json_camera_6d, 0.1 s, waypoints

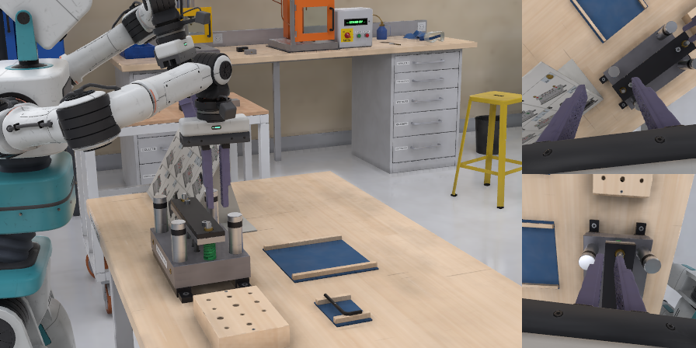R -85 52 1523, 3 96 27, -97 9 -22, 17. L -141 -130 1697, 28 94 20, -19 26 -94, 70. Base. Camera 636, -3 -96 -27
{"right": {"position": [-0.085, 0.052, 1.523], "rotation": [0.235, 0.256, -0.938, -0.972, 0.088, -0.219], "gripper": 0.017}, "left": {"position": [-0.141, -0.130, 1.697], "rotation": [0.939, -0.229, -0.257, -0.194, 0.265, -0.945], "gripper": 0.070}, "base": [0.000, 0.000, 0.000]}

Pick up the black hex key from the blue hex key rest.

{"right": {"position": [-0.071, 0.062, 1.515], "rotation": [0.009, 0.264, -0.964, -0.999, 0.034, 0.000], "gripper": 0.017}, "left": {"position": [-0.141, -0.130, 1.697], "rotation": [0.940, -0.225, -0.256, -0.193, 0.267, -0.944], "gripper": 0.070}, "base": [0.000, 0.000, 0.000]}
